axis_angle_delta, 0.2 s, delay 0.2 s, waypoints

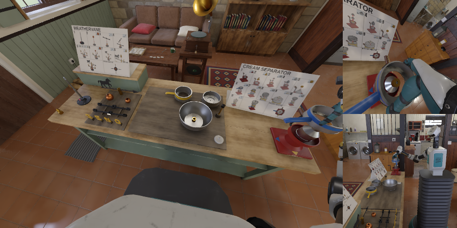R 485 -612 254, -4 5 -100, 68 -73 -7, 96, tips 16 -23 117, 21 117 117, 4 116 121, -13 111 120, -28 109 99. Base. Camera 84 6 677, 59 11 -80, 17 -99 -1

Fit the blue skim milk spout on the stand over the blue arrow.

position: -0.2 -1.5 0.1; rotation: 0.00 0.07 -1.00 8.5; thumb: -0.3 1.7 0.5; index: -0.1 -0.8 0.4; middle: 0.1 -1.3 0.3; ring: 0.1 -0.7 0.2; little: 0.0 0.1 -0.1
base: 0.0 0.0 0.0
